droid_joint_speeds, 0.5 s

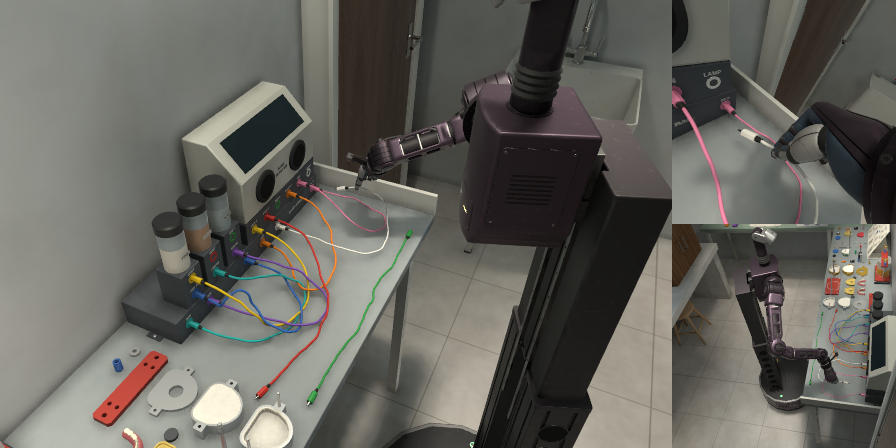R joints -26 56 1 93 9 -60 123, 320 -538 115, 34 -2 -94, -5 -100 0, 0, tips 13 33 105, 14 42 105, 5 38 55, -8 35 49, -18 34 45. Torso joints 903. Base. Camera 278 785 1012, 6 -78 -62, -100 -8 0

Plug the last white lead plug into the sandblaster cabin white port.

[-0.05, 0.01, 0.02, 0.10, -0.01, -0.03, 0.00, 1.00, 0.000, 0.000, 0.000, 0.000, 0.000, 0.000, 0.000, 0.000, 0.000, 0.000, 0.000, 0.000, 0.000, 0.000, 0.000, 0.000, 0.000, 0.000, 0.000]
